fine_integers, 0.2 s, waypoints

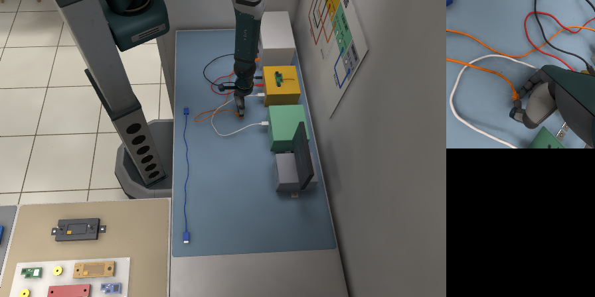R 276 -320 10, -25 -57 -78, 39 68 -62, 2, tips 19 32 108, 19 52 110, 7 45 63. Base. Camera -171 -873 1076, 26 39 -88, 85 -53 1
27634,-32014,1013,-7068,-27825,9854,174,1855,3200,10825,1869,5244,11023,680,4505,6309,0,0,0

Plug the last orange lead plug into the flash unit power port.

27694,-32138,726,-7179,-27808,9903,0,1755,3400,10525,1869,5744,10723,680,4205,6809,15,0,2
